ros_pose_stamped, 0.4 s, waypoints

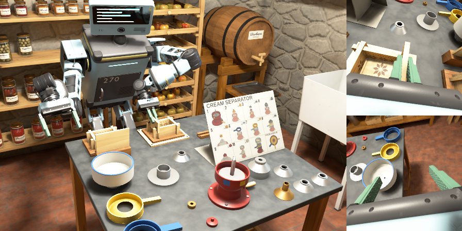R 705 -453 248, 75 12 -65, 15 -99 0, 110. L 519 28 100, 82 0 -57, 0 -100 1, 11. Base. Camera 1888 -671 892, -77 45 -44, 49 87 5
right_pose: {position: {x: 0.7050, y: -0.4533, z: 0.2484}, orientation: {x: -0.906, y: -0.069, z: -0.417, w: 0.033}}
right_gripper: {position: 0.1098}
left_pose: {position: {x: 0.5195, y: 0.0275, z: 0.1002}, orientation: {x: 0.886, y: 0.002, z: 0.465, w: 0.003}}
left_gripper: {position: 0.0111}
base: {forward: 0.0000, left: 0.0000, turn_left: 0.000}

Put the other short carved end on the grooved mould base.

right_pose: {position: {x: 0.7049, y: -0.4533, z: 0.2488}, orientation: {x: -0.906, y: -0.069, z: -0.417, w: 0.033}}
left_pose: {position: {x: 0.5193, y: 0.0274, z: 0.0818}, orientation: {x: 0.886, y: 0.002, z: 0.464, w: 0.003}}
left_gripper: {position: 0.0001}
base: {forward: 0.0000, left: -0.0001, turn_left: 0.000}
